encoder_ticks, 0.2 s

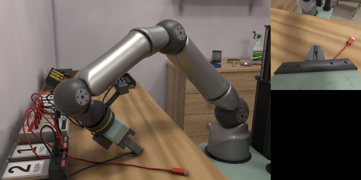R joints -12 41 28 77 -6 111 16, 426 229 17, -64 -30 -71, -42 91 0, 11. Torso joints 305. Camera 538 867 335, -17 -95 -25, -99 17 0
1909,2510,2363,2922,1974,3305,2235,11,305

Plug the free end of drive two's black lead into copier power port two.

1913,2493,2364,2927,1977,3295,2236,0,305
